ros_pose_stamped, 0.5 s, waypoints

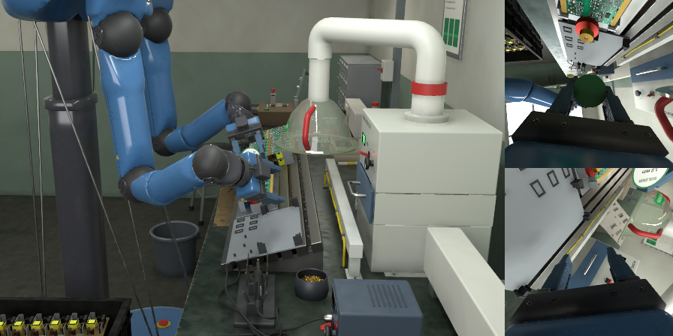R 459 -329 181, 61 68 -42, -13 60 79, 66. L 393 -138 197, 20 -86 -48, 96 6 28, 52. Base. Camera 452 -1659 608, -3 96 -28, 100 4 0
right_pose: {position: {x: 0.4589, y: -0.3287, z: 0.1807}, orientation: {x: 0.089, y: 0.837, z: 0.437, w: 0.317}}
right_gripper: {position: 0.0656}
left_pose: {position: {x: 0.3934, y: -0.1381, z: 0.1971}, orientation: {x: 0.637, y: 0.577, z: -0.249, w: 0.446}}
left_gripper: {position: 0.0519}
base: {forward: 0.0000, left: 0.0000, turn_left: 0.000}

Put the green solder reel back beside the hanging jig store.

right_pose: {position: {x: 0.3773, y: -0.1874, z: 0.2029}, orientation: {x: 0.098, y: 0.766, z: 0.600, w: 0.207}}
left_pose: {position: {x: 0.3929, y: -0.1380, z: 0.1978}, orientation: {x: 0.637, y: 0.577, z: -0.249, w: 0.447}}
left_gripper: {position: 0.0300}
base: {forward: 0.0002, left: -0.0001, turn_left: 0.000}
